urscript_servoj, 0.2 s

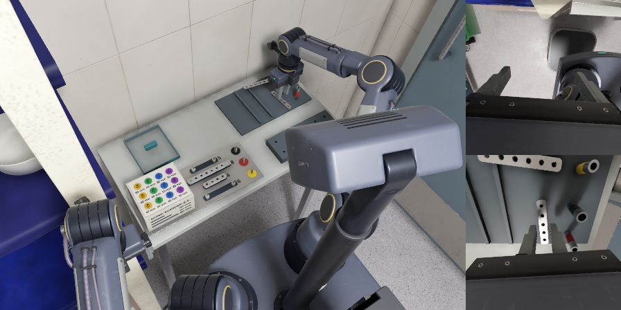R joints 36 48 36 69 -49 72 -1, 560 -382 907, 0 0 -100, 13 -99 0, 22. L joints -34 -36 -17 119 -29 101 16, 191 311 1124, 0 0 -100, 0 -100 0, 110. Torso joints 515. Base. Camera -126 276 1944, 45 -31 -84, -52 -85 4
servoj([0.6223, 0.8390, 0.6257, 1.2121, -0.8498, 1.2546, -0.0165]) # right
rq_move(204) # right
servoj([-0.5852, -0.6212, -0.2892, 2.0853, -0.5046, 1.7652, 0.2860]) # left
rq_move(0) # left
set_torso([0.515])
set_base([0.000, 0.000, 0.0000])

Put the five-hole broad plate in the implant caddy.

servoj([0.6411, 0.8603, 0.6506, 1.2213, -0.8825, 1.2454, -0.0008]) # right
servoj([-0.5852, -0.6212, -0.2914, 2.0885, -0.5056, 1.7618, 0.2859]) # left
set_torso([0.516])
set_base([0.000, 0.000, 0.0001])
